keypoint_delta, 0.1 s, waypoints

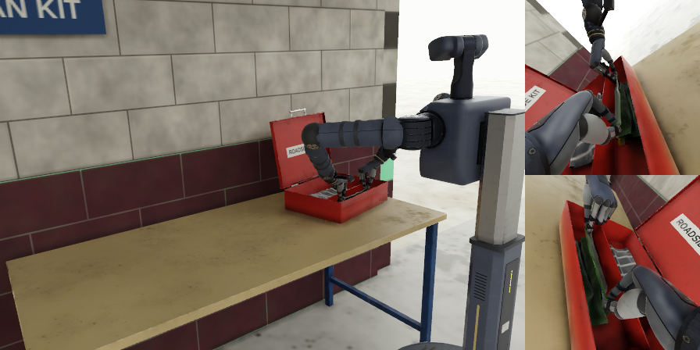R 481 605 1997, -8 100 -1, -99 -8 -8, 0, tips 15 38 125, 16 53 126, 6 45 63, -10 43 56, -22 42 51. L 337 603 1847, 10 95 28, -55 29 -78, 0, tips 15 -38 125, 17 -53 126, 7 -45 63, -10 -43 56, -22 -42 51. Base. Camera 697, -1 25 97, 100 4 0

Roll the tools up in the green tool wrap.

R502492499502501502493500501t502523491i505476489m500500501r500500500l501500500 L502491499497501501497501501t502480492i504521491m500500500r500500500l501501501 B500500500
